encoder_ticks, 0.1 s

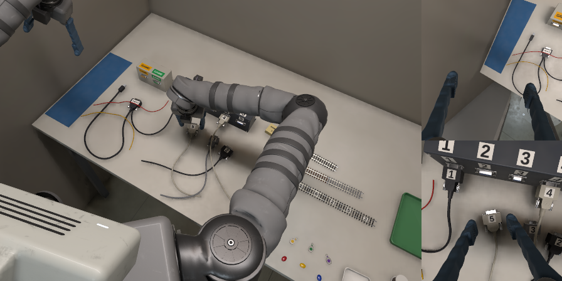R joints 82 47 -102 102 -139 85 -121, 568 -262 56, 24 -10 -97, -37 -93 0, 56. L joints 99 3 -75 49 117 -139 65, 703 90 371, 25 28 -93, -41 -84 -36, 124. Camera -54 -178 977, 50 -12 -86, -20 -98 2
2984,2580,888,3208,461,3020,669,56,3175,2083,1200,2609,3375,466,2793,124

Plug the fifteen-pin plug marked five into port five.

2975,2582,891,3205,460,3009,669,56,3175,2083,1200,2610,3375,466,2793,124
